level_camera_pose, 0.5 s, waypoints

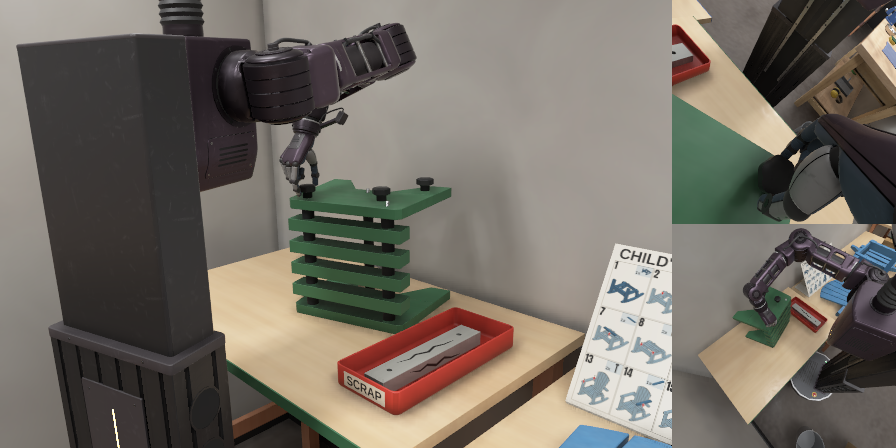R -74 247 1263, 17 97 20, -63 26 -73, 26, tips 13 12 105, 12 66 106, 5 36 62, -8 34 55, -18 32 50. Base. Camera 1290, -1 26 97, 100 4 0
R481562566517597520437526427026t500500500i500500500m500500500r500500500l500500500 B500500500

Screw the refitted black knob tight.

R481562566502597526492526404026t501500500l501500500
